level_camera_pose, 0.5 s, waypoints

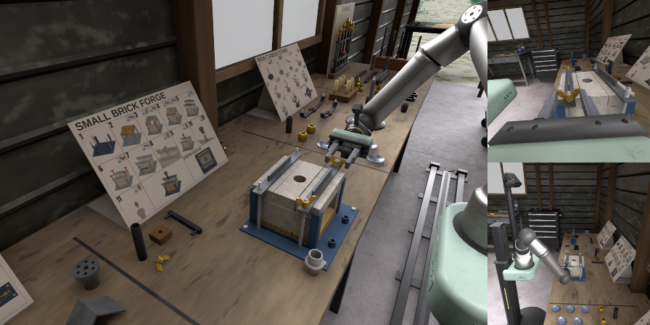R 248 410 688, -55 10 -83, -83 0 55, 43. Base. Camera 556, 0 52 86, 100 0 0
R562602422445510417417500555043 B500500500

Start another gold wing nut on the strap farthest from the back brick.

R562603422445510417417500555058
